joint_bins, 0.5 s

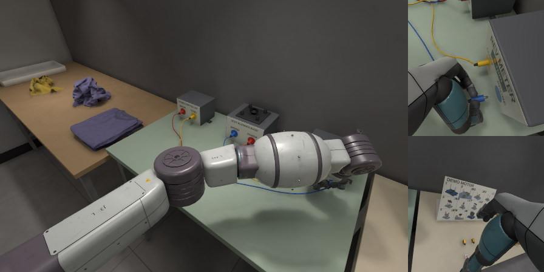R joints 154 57 -80 100 74 -111 68, 714 -366 1269, 0 0 -100, 82 -57 0, 119, tips 21 -14 152, 30 130 154, 6 130 155. L joints 122 1 -82 52 64 -92 156, 980 -119 900, 40 -43 -81, 7 -87 49, 0, tips 24 -43 133, 27 -69 135, 9 -56 78. Torso joints 310. Base. Camera 340 -84 1485, 61 51 -60, 63 -77 -1

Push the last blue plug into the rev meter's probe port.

128 128 128 128 128 128 128 255 128 128 128 128 128 128 128 128 128 129 121 129 110 124 133 123 0 128 128 128 128 128 128 128 128 128 128 128 128 128
